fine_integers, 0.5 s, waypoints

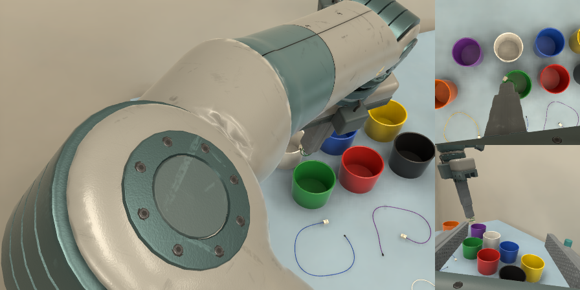R 586 -30 190, 65 76 -7, 76 -65 -3, 128. L 635 223 148, 28 -1 -96, 10 -99 4, 0. Camera 230 457 681, 63 -14 -77, -24 -97 -1
58575,-2982,18965,-17790,-7921,-16336,12800,63543,22283,14787,30832,1588,4323,0

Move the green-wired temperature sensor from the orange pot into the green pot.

58573,-2992,18965,-17785,-7928,-16344,12800,63697,21207,14587,30761,1579,4433,0
